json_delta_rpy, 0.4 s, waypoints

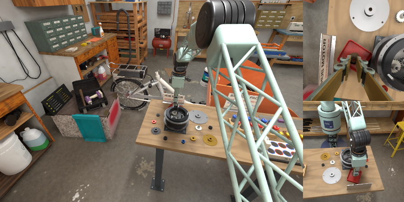R 907 372 86, 0 0 -100, -99 -16 0, 18. Base. Camera 61 241 732, 74 29 -60, 36 -93 0

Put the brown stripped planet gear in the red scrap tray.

{"arm": {"position": {"x": -10.6, "y": 0.3, "z": -40.8}, "rotation": {"roll": 0.0, "pitch": -0.2, "yaw": 0.2}, "grip": 0.00}, "base": {"forward": 0.1, "left": -0.6, "turn_left": 0.0}}
